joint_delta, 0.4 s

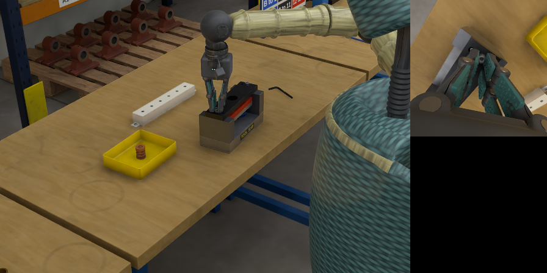R joints 97 40 94 109 98 96 -58, 686 -87 140, 0 1 -100, 79 62 1, 12. Torso joints 562. Base. Camera -605 1041 1051, 66 -55 -51, -65 -76 -3

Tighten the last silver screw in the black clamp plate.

R516507482515509488965496 T501 B500500500
